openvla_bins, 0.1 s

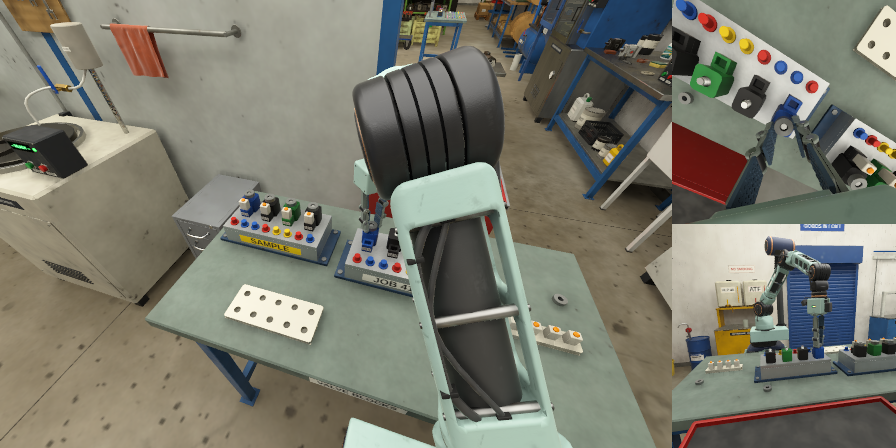R 96 -6 723, 0 72 69, -88 33 -34, 29. Base. Head 17 44. Camera 639, 0 -72 -69

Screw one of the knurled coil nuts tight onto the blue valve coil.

128 128 128 128 128 128 76 128 128 128 128 128
